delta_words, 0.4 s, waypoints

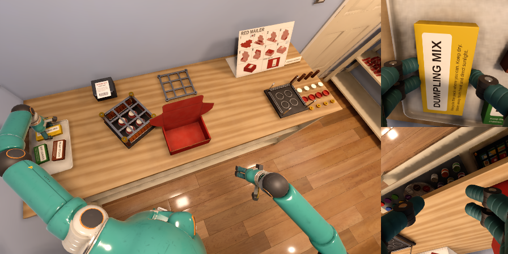R 307 744 125, 4 95 32, -99 0 13, 46, tips 0 -32 145, 12 32 147, -12 32 147. L -707 948 363, -16 99 2, 39 8 -92, 53, tips 0 35 145, 12 -35 147, -12 -35 146. Base. Camera 974, 8 91 40, 100 -8 0

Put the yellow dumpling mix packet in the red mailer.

R right 0 close 1t500499500i500500500m500500500 L right 10 up 70 near 3 close 15t500490498i500508499m500508499 B500500500
